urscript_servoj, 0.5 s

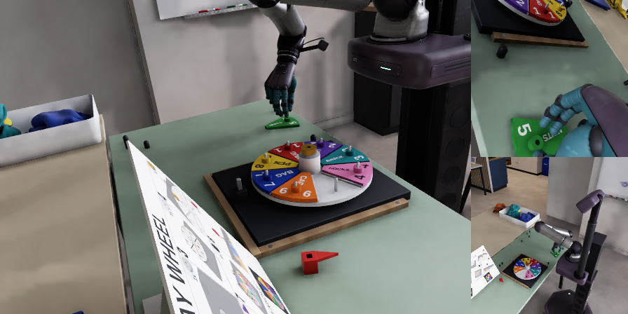R joints 0 78 -66 128 104 100 -167, 295 -167 43, 0 0 -100, 77 64 0, 26, tips 15 26 124, 24 68 125, 6 67 125, -10 40 66, -22 39 59. Torso joints 719. Base. Camera 758 813 448, -25 -86 -45, -93 34 -12
servoj([-0.0038, 1.3640, -1.1443, 2.2324, 1.8155, 1.7393, -2.9213])
rq_move(185)
set_thumb([0.015, 0.026, 0.124])
set_index([0.024, 0.068, 0.125])
set_middle([0.006, 0.067, 0.125])
set_ring([-0.010, 0.040, 0.066])
set_little([-0.022, 0.039, 0.059])
set_torso([0.719])
set_base([0.000, 0.000, 0.0000])

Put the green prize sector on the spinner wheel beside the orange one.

servoj([0.0153, 1.3963, -1.0884, 2.2162, 1.8605, 1.7144, -2.9426])
rq_move(221)
set_thumb([0.015, 0.032, 0.124])
set_index([0.024, 0.060, 0.125])
set_middle([0.007, 0.057, 0.125])
set_little([-0.022, 0.040, 0.059])
set_base([0.000, 0.000, 0.0001])
